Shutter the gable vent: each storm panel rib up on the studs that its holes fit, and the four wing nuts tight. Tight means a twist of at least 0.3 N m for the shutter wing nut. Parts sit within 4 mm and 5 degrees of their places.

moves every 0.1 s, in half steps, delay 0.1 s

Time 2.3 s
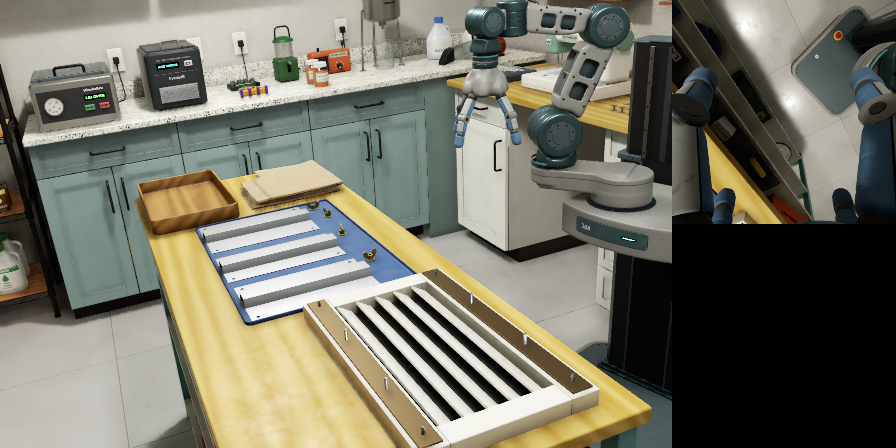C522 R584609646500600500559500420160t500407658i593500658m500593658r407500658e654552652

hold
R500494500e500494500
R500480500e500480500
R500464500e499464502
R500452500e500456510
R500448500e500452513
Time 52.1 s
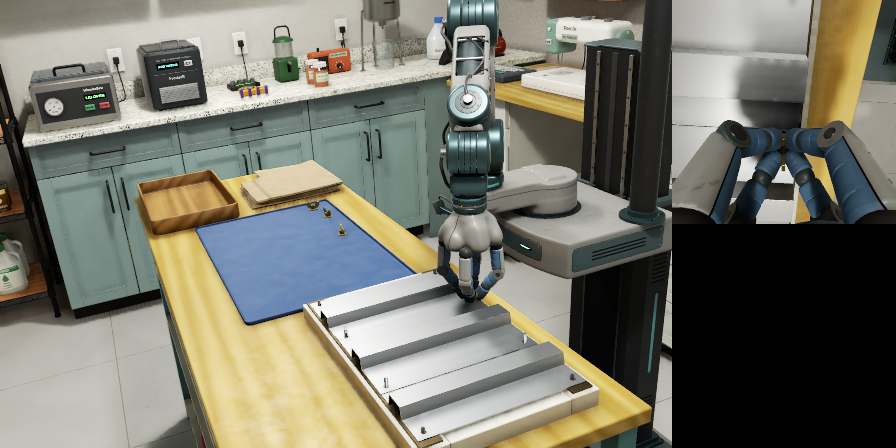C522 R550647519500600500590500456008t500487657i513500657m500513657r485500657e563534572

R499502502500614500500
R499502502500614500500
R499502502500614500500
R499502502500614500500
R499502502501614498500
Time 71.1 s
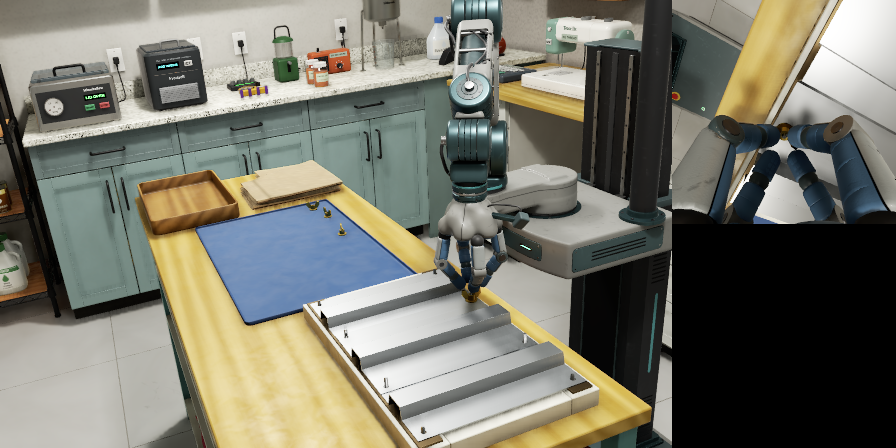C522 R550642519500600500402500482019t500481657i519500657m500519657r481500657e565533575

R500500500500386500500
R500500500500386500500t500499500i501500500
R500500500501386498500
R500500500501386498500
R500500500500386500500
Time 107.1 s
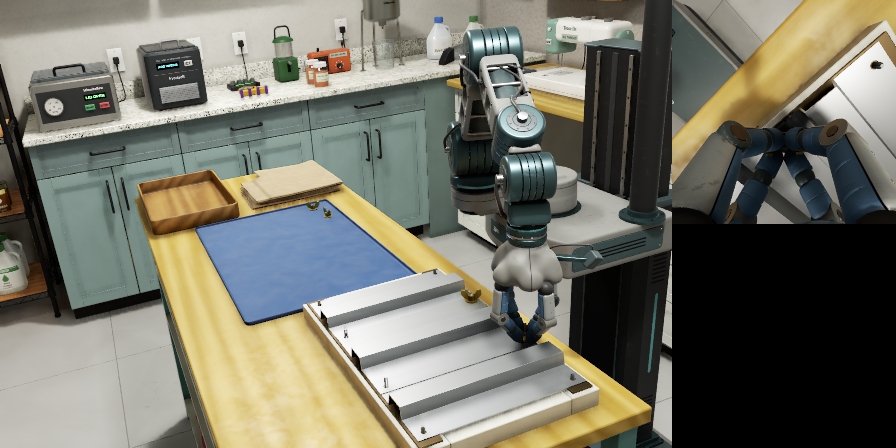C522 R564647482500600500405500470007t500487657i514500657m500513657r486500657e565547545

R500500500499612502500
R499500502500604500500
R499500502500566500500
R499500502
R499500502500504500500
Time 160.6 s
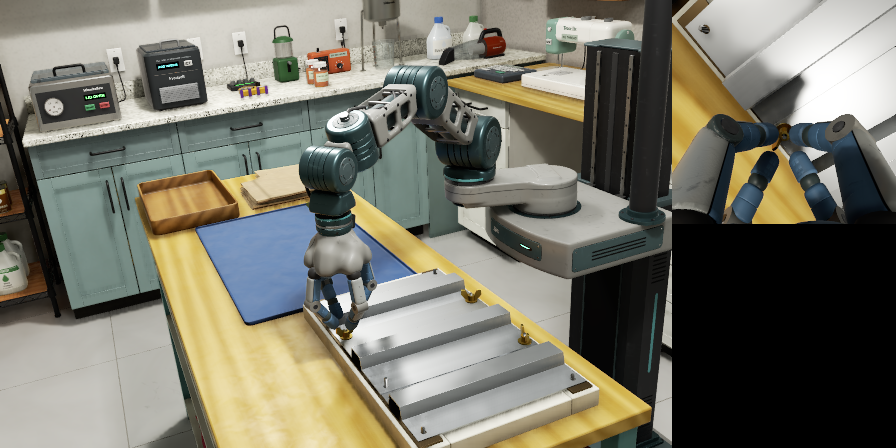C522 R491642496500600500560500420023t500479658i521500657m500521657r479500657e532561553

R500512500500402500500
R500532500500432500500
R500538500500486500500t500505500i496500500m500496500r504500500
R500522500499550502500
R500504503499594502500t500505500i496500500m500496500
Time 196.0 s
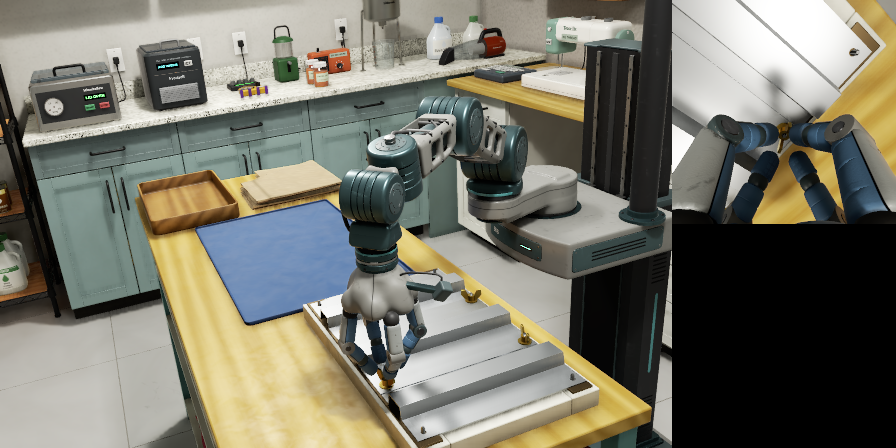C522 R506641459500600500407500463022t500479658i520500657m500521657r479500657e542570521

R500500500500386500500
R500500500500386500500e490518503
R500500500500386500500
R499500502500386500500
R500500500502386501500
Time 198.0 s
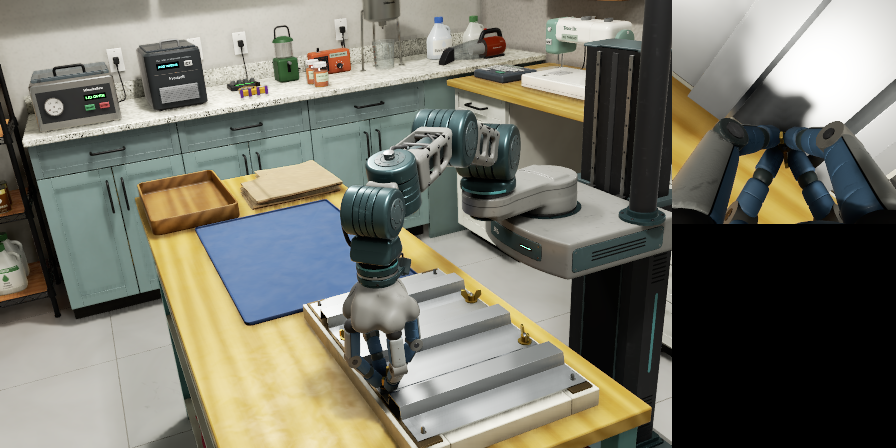C522 R506647459500600500522500402015t500484658i514500658m500517658r486500658e540576522

R500502500500610500500i488500493m500487494r512500493
R498500499500610500500
R498500499500610500500e501498498
R500500500500610500500t500507497m500490495
R499500502500610500500
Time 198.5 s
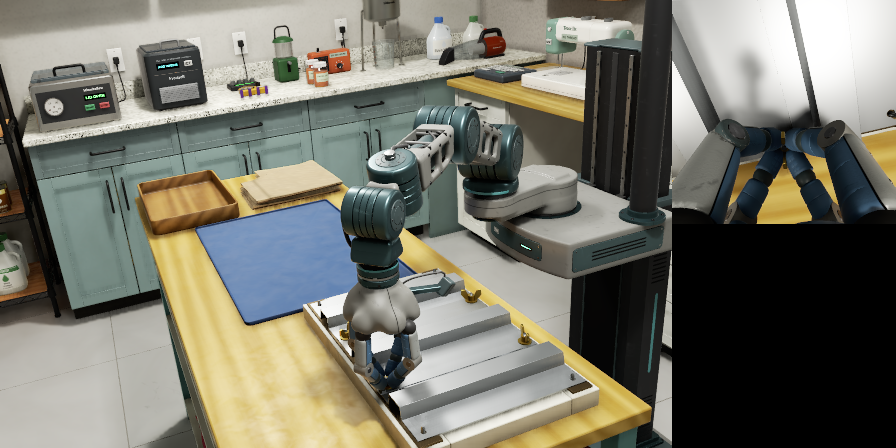C522 R506647459500600500430500429009t500486657i513500657m500514657r487500657e541574521

R499500502500612500500
R499500502500612500500
R499500502500610500500
R499500502500610500500
R499500502500610500500
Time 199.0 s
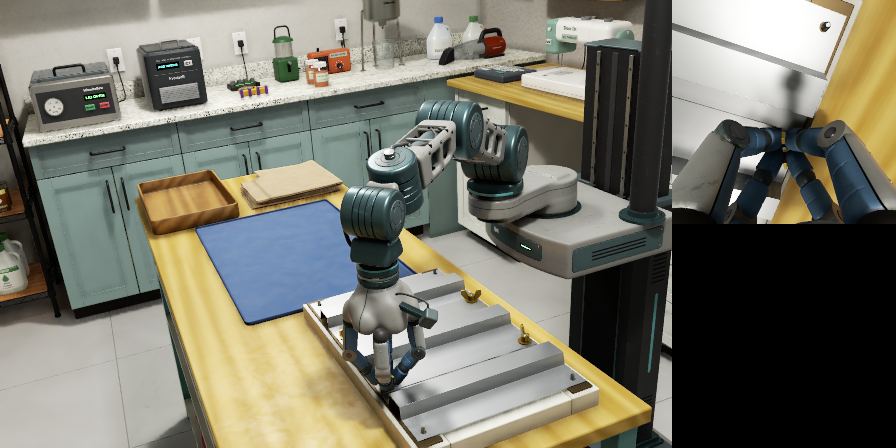C522 R506647459500600500402500520009t500486657i513500657m500515657r487500657e542572520

R499500502500610500500e503496500
R499500502500610500500
R499500502500612500500
R500500500500612500500t500506497i488500493
R499500502500610500500
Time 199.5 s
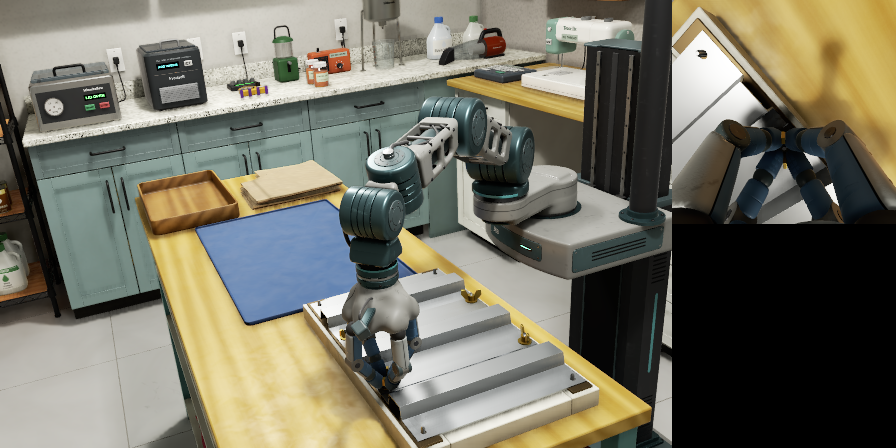C522 R506647459500600500465500593009t500486657i513500657m500514657r487500657e543570519

R499500502502602501500
R502500501502566501500
R500500503500526500500
hold
hold
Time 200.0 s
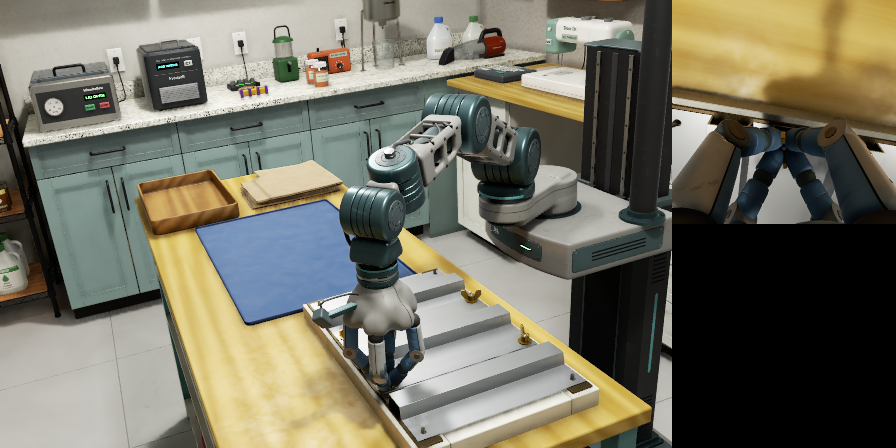C522 R506647459500600500523500597009t500486657i513500657m500514657r487500657e545569518

R499480502500488500500t500505498i491500496m500493497r508500496
R499460502500472500500t500502500i497500499m500498499r503500499
R500460500499436502500t500499500i501500500m500502500r499500500
R502472501499404502500t500497500i504500500m500505501r497500500
R502496501500388500500t500493500i508500500m500507501r493500500e489508507
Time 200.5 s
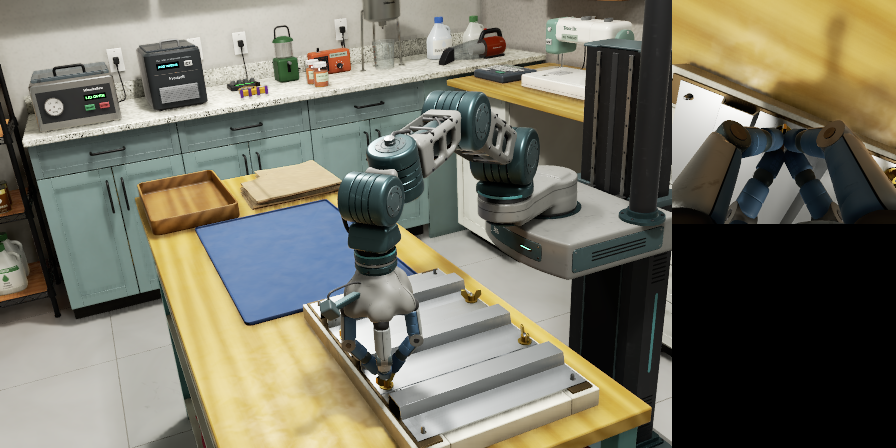C522 R506641459500600499491501600009t500486657i512500657m500514656r487500657e545568519

R498504499501386498500i507500501r493500501
R500500500500386500500t500496500
R502500501500386500500m500502500
R503502500500386500500i502500500
R500502500500386500500i501500500
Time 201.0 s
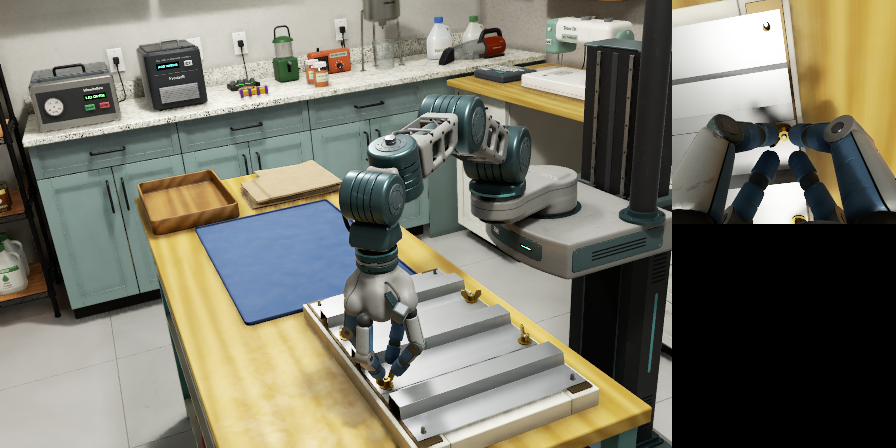C522 R506641459500600500410500544022t500479657i520500657m500520657r480500657e543570521

R500500500500386500500
R500498500500386500500e491514505
R499500502500386500500
R499500502500386500500
R500500500500386500500
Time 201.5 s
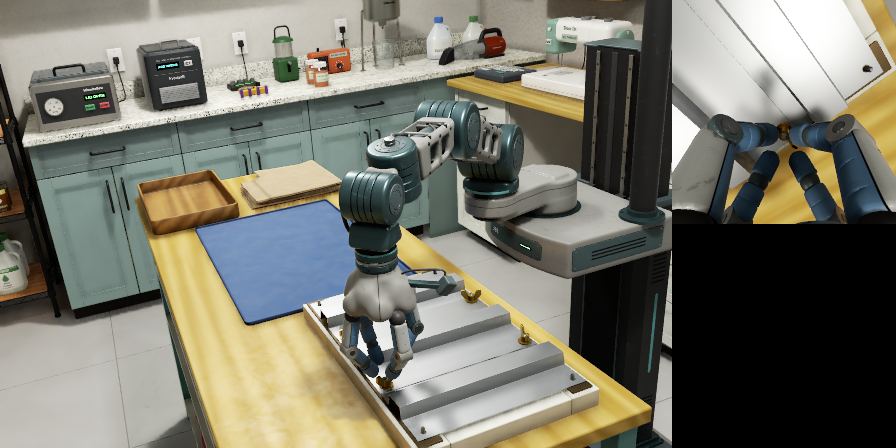C522 R506642459500600500416500446022t500479657i521500657m500521657r480500657e541572522

R501500498500384500500
R499500502500386500500
R499500502500386500500
R502500501500386500500
R503500500502386501500
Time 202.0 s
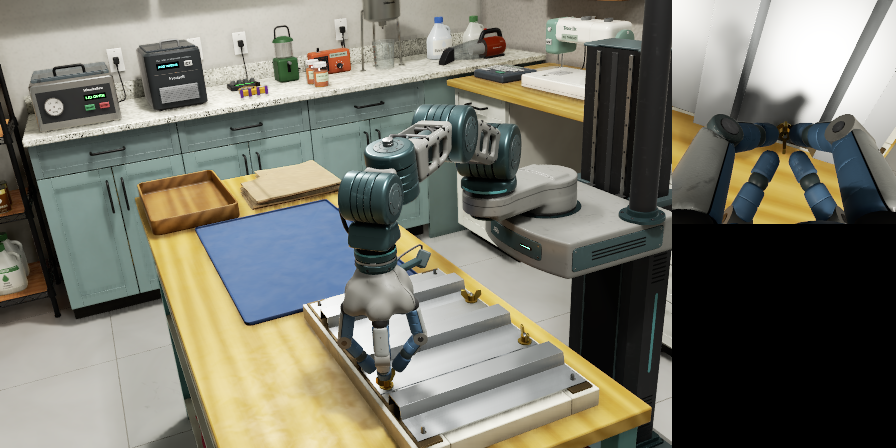C522 R506642459500600500504500400022t500479657i521500657m500521657r480500657e540574523

R500500500502386501500e501516498
R500500500500386500500
R499500502500386500500
R500502500500390500500
R501522498500416500500
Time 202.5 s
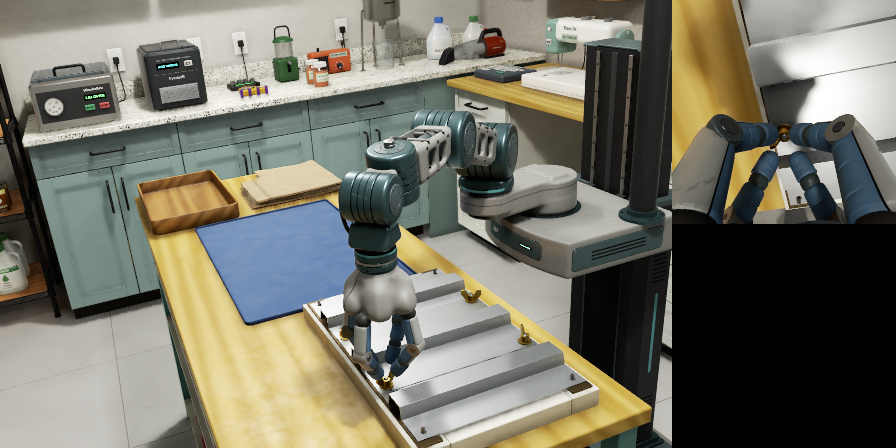C522 R506642459500600500588500452022t500479657i521500657m500521657r480500657e540576523

R500540500500454500500t500505500i495500500m500496500r505500500
R499532502500518500500e496518502
R500512500500576500500t500505500m500496500r505500500
R500500500500606500500t500505500m500496500r500500499
R500500500500610500500t500505500i501500500m500496500r499500500
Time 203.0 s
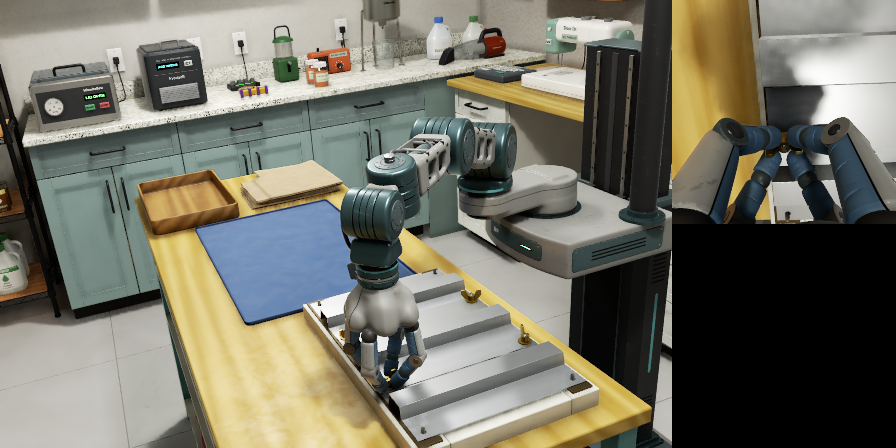C522 R506647459500600500585500447014t500484657i517500658m500517657r483500658e539579523

R500500500500610500500t500505500m500496501
R500500500500610500500t500500499m500498500e501494498
R500502500500610500500t500504498i493500498m500496498r505500498
R500502500500610500500t500507496i488500495m500492495r510500495
R500500500500612500500t500510495i486500493m500489493r513500493e501496498
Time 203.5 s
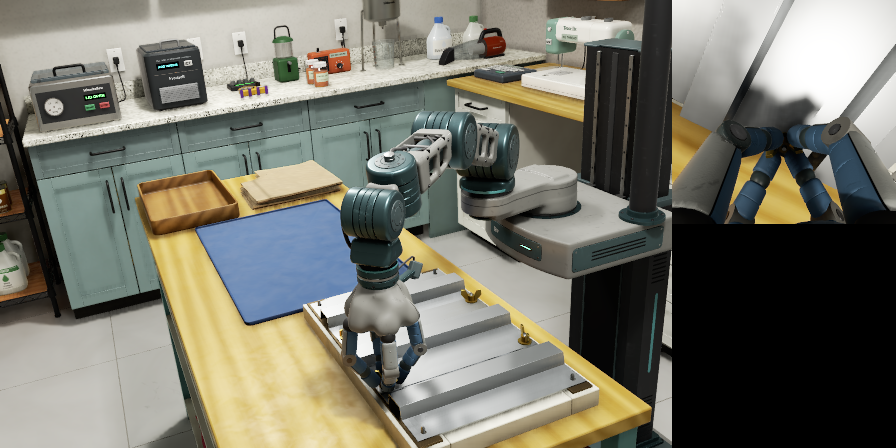C522 R506647459500600500502500400009t500486658i517500658m500514658r483500657e540576522

R500500500500612500500i489500494m500489493r512500494
R499500502500610500500m500489494r511500495
R499498502500610500500t500508496i491500496r510500495
R500498500500610500500
R500500500500610500500
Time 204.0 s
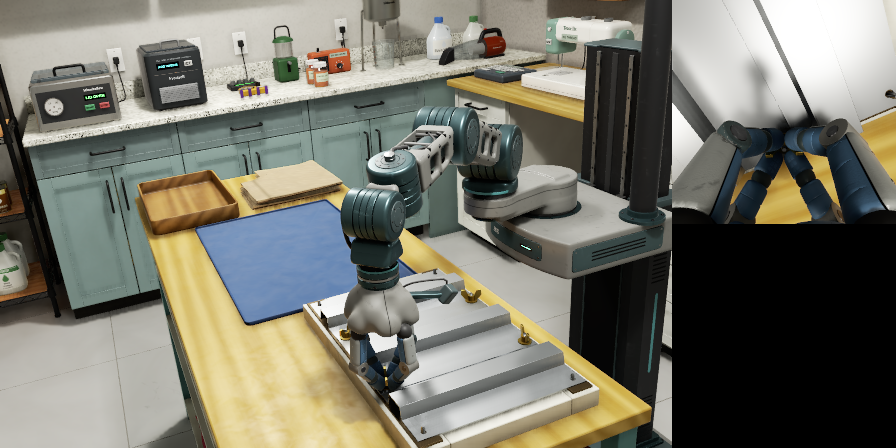C522 R506648459500600500417500444008t500487657i514500657m500514657r485500656e541574522

R500500500500610500500
R499500502500612500500e500496500
R499500502500612500500
R499500502500610500500
R499500502500610500500
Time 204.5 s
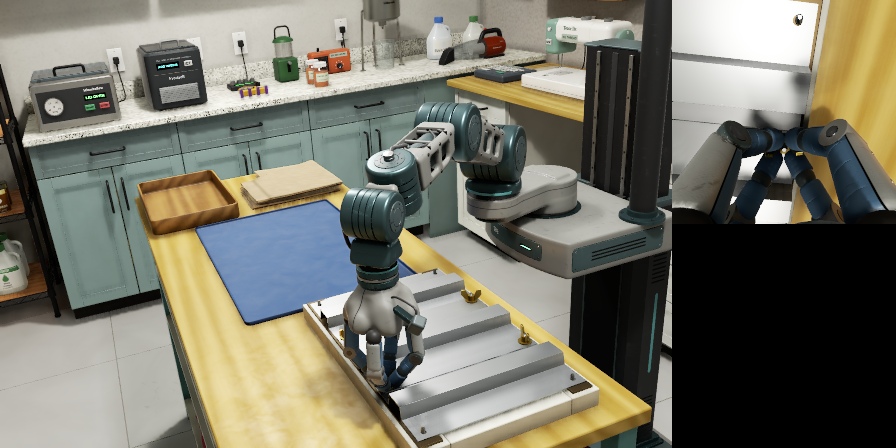C522 R506648459500600500408500540008t500487657i514500657m500514657r485500656e542573521

R499500502500610500500
R499500502500610500500
R499500502500610500500
R500500500502612501500e506498499
R502500501502604501500
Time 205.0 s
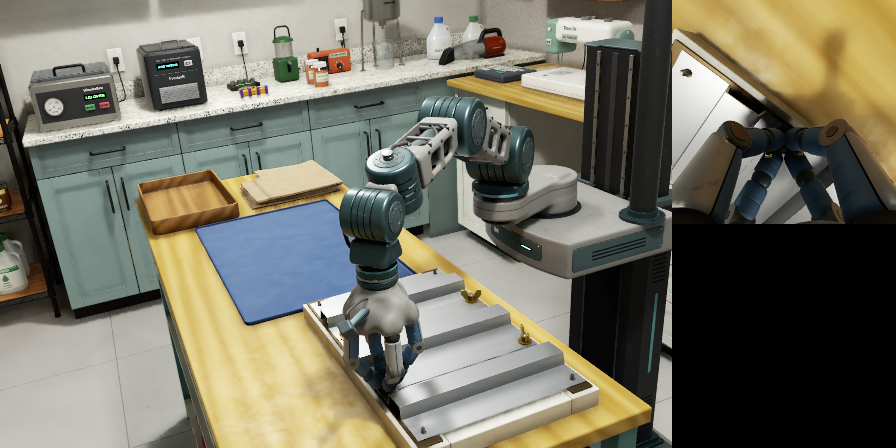C522 R506648459500600500483500599008t500487657i514500657m500514657r485500656e543570520

R500500503500566500500
R500500503500526500500
hold
hold
R502476501500488500500t500507497i494500497m500491496r507500497
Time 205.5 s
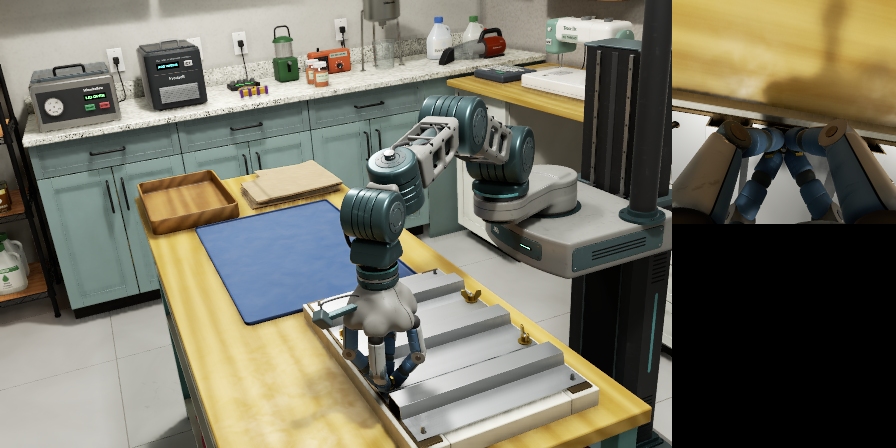C522 R506648459500600500523500597008t500487657i514500657m500514657r485500656e543570519

R502456501500470500500t500502499i498500499m500497499r502500499
R500458500500436500500t500499500i501500500m500502500r498500500
R500474500500404500500t500495501i504500500m500504500r495500501
R500500500500388500500t500491501i506500501m500507501r493500501
R500502500500386500500i506500501m500506501r495500501
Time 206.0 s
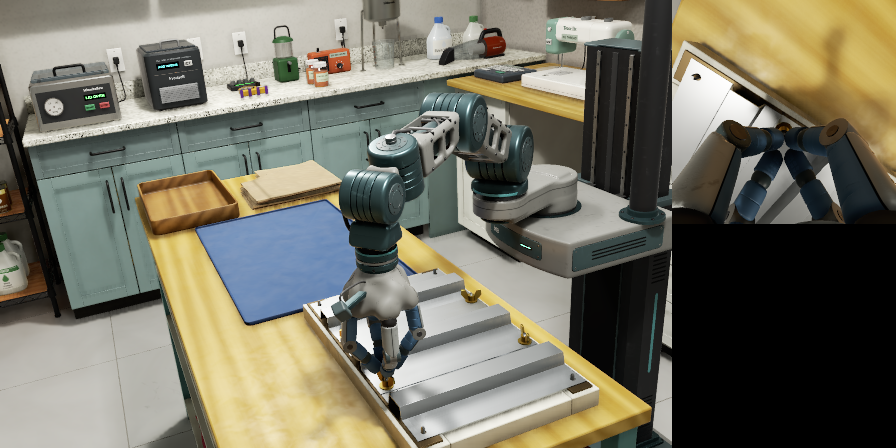C522 R506641459500600500471500596011t500485658i515500657m500515656r483500656e544569520

R502498501500386500500
R501500498500386500500m500503501
R501502498500386500500
R499500502500386500500m500501500e491516505
R498500503500386500500
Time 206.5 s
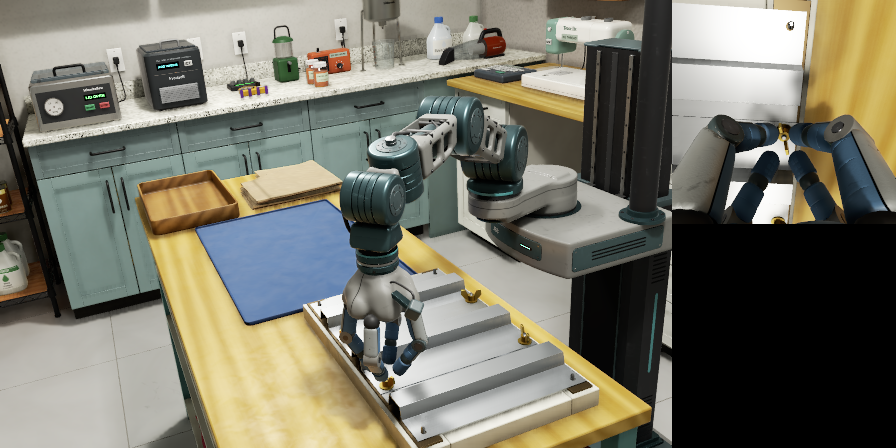C522 R506641459500600500403500525022t500480658i520500658m500520658r480500657e543570521

R499502502501386498500
R500500500501384498500
R501500498500384500500
R500500500500386500500
R502498501500386500500
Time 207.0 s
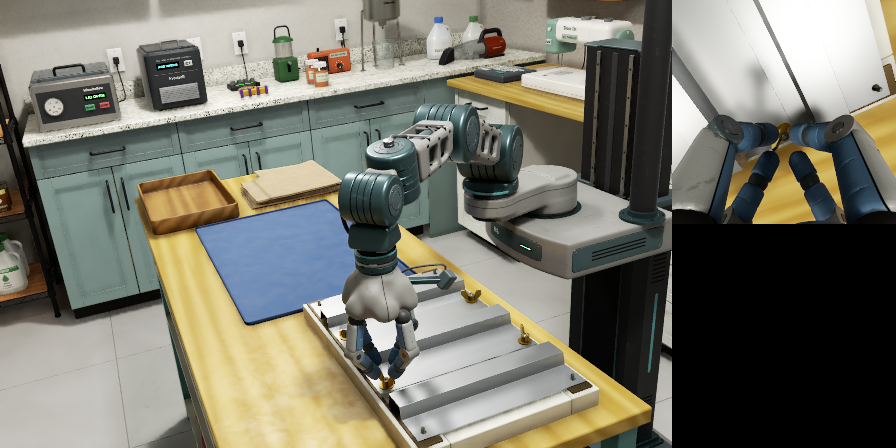C522 R506642459500600500430500429022t500479658i520500658m500521657r480500657e541573522

R500500500500386500500
R499500502500386500500e495514503
R500500500500386500500
R500500500500386500500
R502500501500386500500
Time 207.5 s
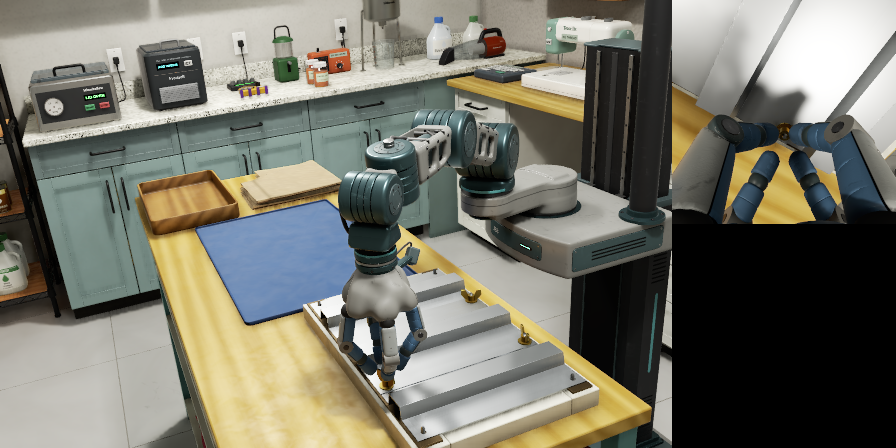C522 R506641459500600500525500403022t500479658i520500658m500521657r480500657e540576523

R500500500500386500500
R500500500500386500500
R500504500500390500500
R500522500500416500500
R499538502499454502500t500506500i495500500m500495500r504500501
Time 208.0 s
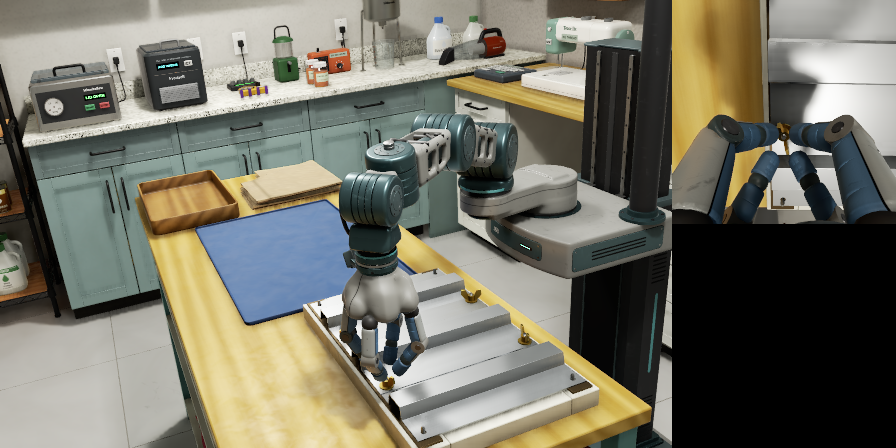C522 R506642459500600500595500469022t500479658i520500658m500521657r480500657e540577523

R500532500500518500500
R500510500500576500500t500506500i494500500r504500500e498506499
R501500498500606500500t500500499i494500500m500499500r506500500
R500502500500612500500t500500499i494500500r506500500
R500500500500610500500i499500500
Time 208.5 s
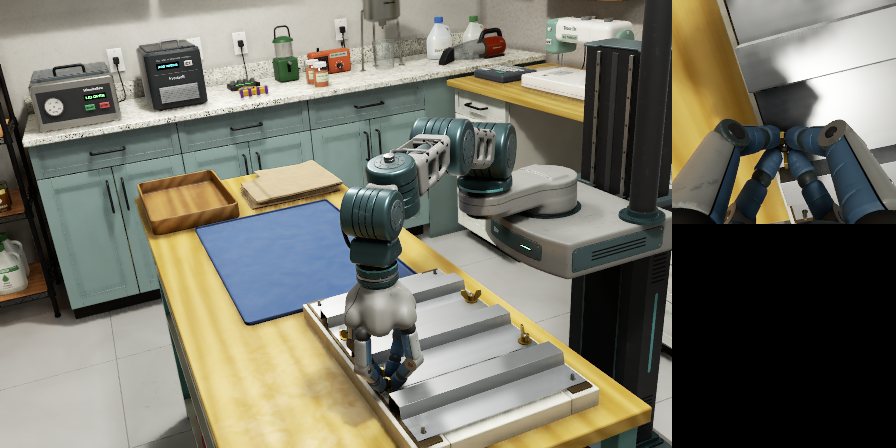C522 R506647459500600500573500432015t500483658i514500658m500517658r485500658e539579523

R500500500500610500500t500504499i496500498m500496498r503500498
R500502500500610500500t500507497i491500495m500491496r507500495e501494498
R500502500500610500500t500509496i487500493m500487494r511500493
R500500500500610500500t500508496i486500493r513500493
R500500500500612500500i487500493e501496498
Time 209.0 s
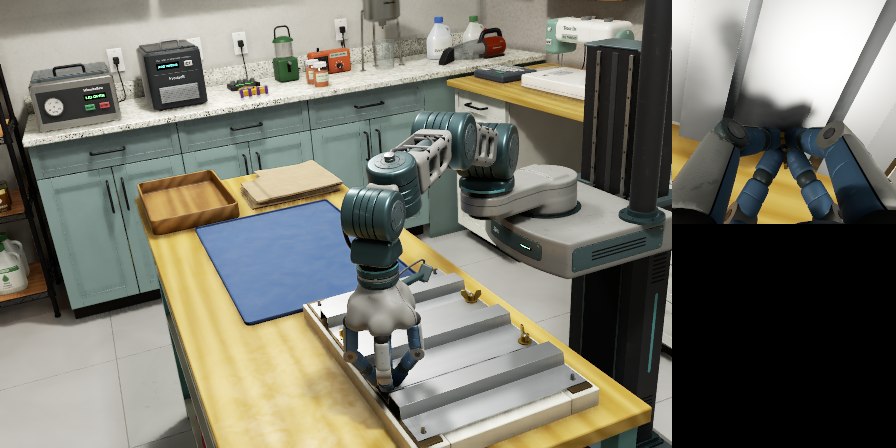C522 R506647459500600500482500402010t500486657i513500658m500515657r486500657e540577522

R500500500500612500500
R500500500500610500500
R499500502500610500500
R499500502500610500500
R499500502500610500500
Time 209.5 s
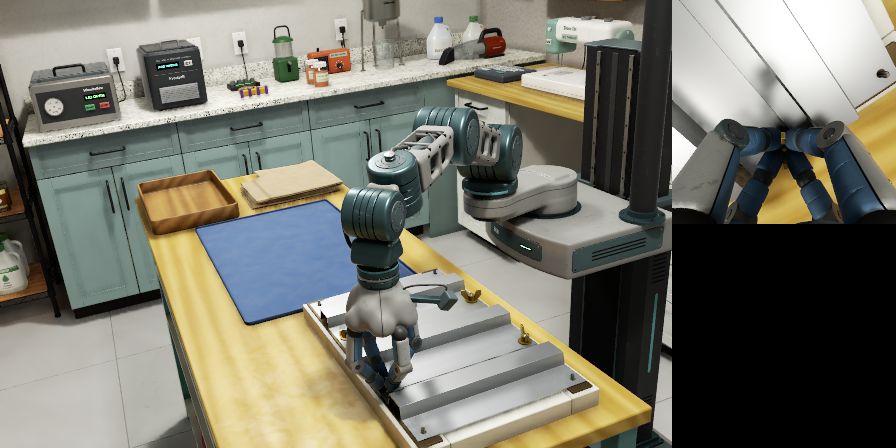C522 R506647459500600500408500462010t500486657i513500658m500515657r487500657e541575522

R499500502500612500500e500496500
R499500502500612500500
R499500502500610500500
R499500502500610500500
R499500502500610500500
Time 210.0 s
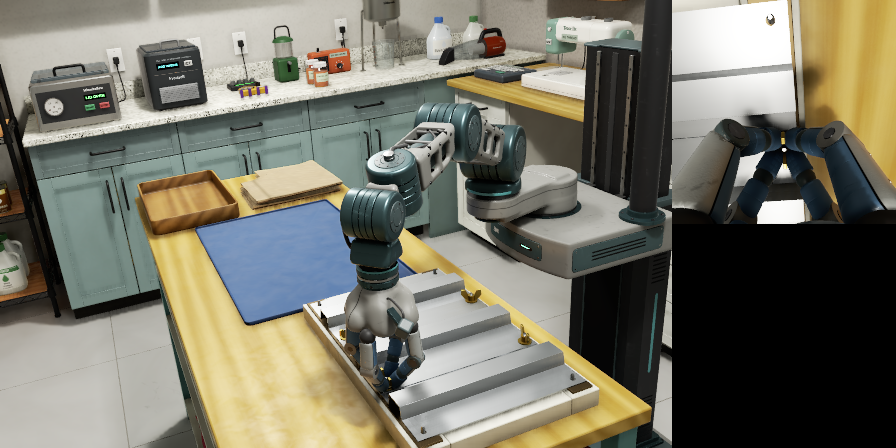C522 R506648459500600500418500557010t500486657i513500658m500515657r487500657e542573521

R499500502500610500500
R500500500500610500500e504494498
R500500500500612500500
R499500502500604500500
R500500503502566501500
